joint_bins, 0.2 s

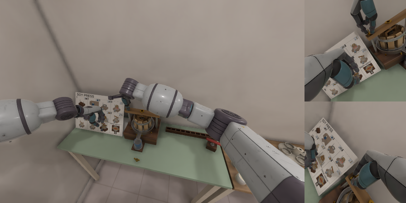R joints 81 9 -75 92 35 -77 56, 707 240 251, 5 4 -100, 92 39 6, 3, tips 21 41 154, 24 75 155, 8 54 93. L joints 94 82 -99 120 51 -45 48, 592 408 195, 1 0 -100, -99 10 -1, 14, tips 22 -41 153, 34 -75 155, 9 -76 155. Torso joints 536. Base. Head 6 38. Camera 155 9 746, 78 8 -62, 11 -99 0

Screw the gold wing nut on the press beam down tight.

129 123 126 127 118 110 153 3 128 129 129 128 128 128 128 128 128 129 128 128 128 128 128 128 30 128 128 128 128 128 128 128 128 128 127 128 128 128 128 128
